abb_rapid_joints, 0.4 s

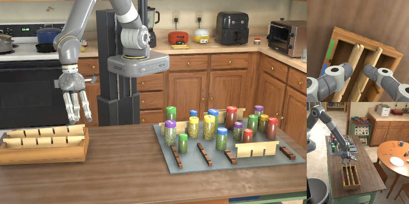R joints 71 30 2 110 0 40 -68, 281 -492 140, 15 -5 -99, 93 -32 16, 16, tips 0 -20 175, 30 122 159, 0 19 178, -30 123 159. Torso joints 886. Base. Camera 1414 -1100 660, -69 63 -35, 67 74 0
MoveAbsJ [71.1,29.7,2.2,110.1,-0.4,40.4,-68.5], vmax, fine, tool0;
g_MoveTo 15.7;
Set_thumb [0.0,-20.2,175.4];
Set_index [30.3,122.1,159.4];
Set_middle [0.0,18.8,177.7];
Set_ring [-30.3,122.6,158.9];
Set_torso [885.5];
Set_base [0.0,0.0,0.0];

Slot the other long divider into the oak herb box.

MoveAbsJ [77.9,32.5,10.2,105.3,-9.1,48.4,-97.8], vmax, fine, tool0;
Set_thumb [0.0,-19.7,175.4];
Set_index [30.3,125.6,155.9];
Set_middle [0.0,18.9,177.7];
Set_ring [-30.3,125.5,156.2];
Set_base [-0.1,0.0,0.0];
